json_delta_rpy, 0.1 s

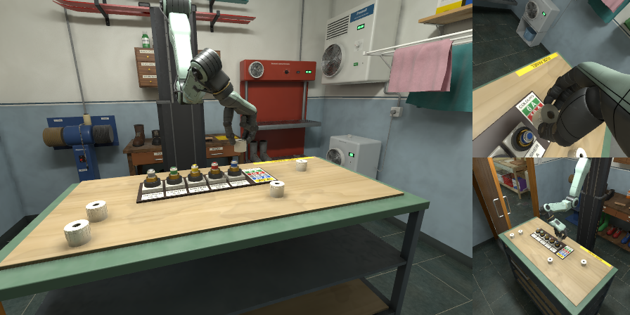R 524 132 152, 0 0 -100, -26 96 0, 34, tips 20 29 148, 31 81 150, 8 83 149, -13 52 67. Base. Camera 1236 -121 300, -91 31 -27, 32 95 -2

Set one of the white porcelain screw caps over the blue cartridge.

{"arm": {"position": {"x": 1.2, "y": -5.1, "z": -5.4}, "grip": 0.17}}
